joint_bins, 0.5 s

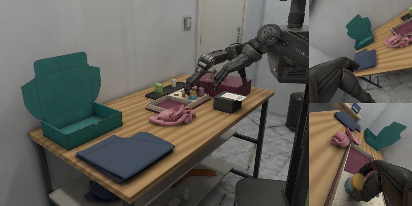R joints 57 46 -72 112 49 -59 29, 508 -97 867, 3 0 -100, 79 61 2, 41, tips 12 12 105, 20 66 105, 5 66 106, -9 35 47, -18 35 42. L joints -66 68 95 125 90 -81 14, 345 453 1087, 0 0 -100, -100 0 0, 81, tips 13 10 103, 18 -89 104, 3 -90 105, -11 -90 102, -24 -88 86. Torso joints 699. Base. Camera 420 1355 1376, 19 -91 -36, -98 -20 -3

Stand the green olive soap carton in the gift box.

128 128 128 128 129 128 128 168 128 124 128 128 131 128 128 132 128 128 126 133 128 127 131 128 128 128 128 128 128 128 255 128 128 128 128 128 128 128 128 128 128 128 128 128 128 128 128 128 128 128
